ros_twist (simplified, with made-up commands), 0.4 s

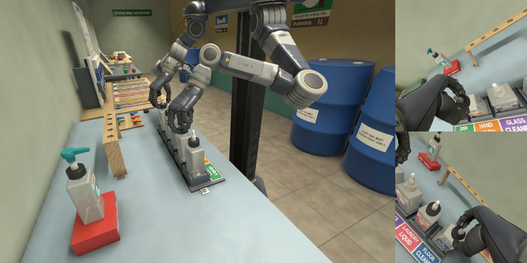R 403 -72 951, 0 0 -100, 100 -2 0, 32, tips 14 23 124, 24 70 126, 6 69 125, -10 41 58, -22 40 53. L 468 189 950, 0 0 -100, -100 0 0, 27, tips 16 -26 124, 24 -67 125, 6 -69 125, -10 -40 64, -21 -39 58. Base. Camera 759 663 1222, -53 -71 -46, -79 62 -5

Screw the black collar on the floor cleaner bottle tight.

right_twist: {linear: {x: -0.001, y: 0.003, z: -0.003}, angular: {x: 0.01, y: 0.01, z: 1.88}}
right_gripper: {position: 0.041}
right_thumb: {thumb_x: -0.001, thumb_y: -0.008, thumb_z: 0.000}
right_index: {index_x: 0.002, index_y: 0.009, index_z: 0.000}
right_middle: {middle_x: 0.000, middle_y: 0.007, middle_z: 0.000}
right_ring: {ring_x: 0.000, ring_y: -0.003, ring_z: 0.010}
right_little: {little_x: -0.001, little_y: 0.000, little_z: 0.007}
left_twist: {linear: {x: -0.002, y: -0.003, z: -0.001}, angular: {x: 0.00, y: 0.01, z: -1.77}}
left_gripper: {position: 0.012}
left_thumb: {thumb_x: 0.000, thumb_y: -0.012, thumb_z: -0.004}
left_index: {index_x: -0.001, index_y: 0.005, index_z: 0.000}
left_middle: {middle_x: 0.000, middle_y: 0.003, middle_z: -0.001}
left_ring: {ring_x: 0.000, ring_y: 0.000, ring_z: -0.007}
left_little: {little_x: 0.000, little_y: -0.001, little_z: -0.006}
cmd_vel: {linear: {x: 0.000, y: 0.000}, angular: {z: 0.000}}
